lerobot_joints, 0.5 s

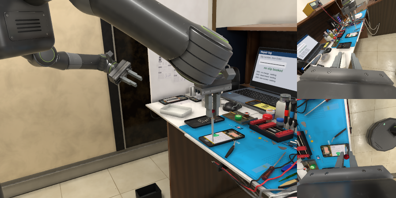R joints -7 57 98 57 -88 -37, 361 -525 126, 0 -1 -100, -68 74 0, 15. L joints 48 -13 32 66 -76 -132, 563 -173 169, -18 -91 -37, -77 37 -53, 30. Torso joints 829. Camera -392 -607 428, 88 35 -31, 35 -93 -7
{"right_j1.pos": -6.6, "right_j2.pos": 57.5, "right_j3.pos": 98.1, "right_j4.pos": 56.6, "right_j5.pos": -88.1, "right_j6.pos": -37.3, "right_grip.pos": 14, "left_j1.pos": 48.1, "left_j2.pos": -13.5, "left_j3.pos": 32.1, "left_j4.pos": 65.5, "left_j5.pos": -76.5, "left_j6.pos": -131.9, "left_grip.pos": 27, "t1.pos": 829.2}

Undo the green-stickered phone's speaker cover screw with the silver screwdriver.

{"right_j1.pos": -5.9, "right_j2.pos": 57.1, "right_j3.pos": 97.8, "right_j4.pos": 56.5, "right_j5.pos": -88.5, "right_j6.pos": 25.1, "right_grip.pos": 0, "left_j1.pos": 48.1, "left_j2.pos": -13.5, "left_j3.pos": 32.1, "left_j4.pos": 65.5, "left_j5.pos": -76.4, "left_j6.pos": -132.0, "left_grip.pos": 27, "t1.pos": 829.2}
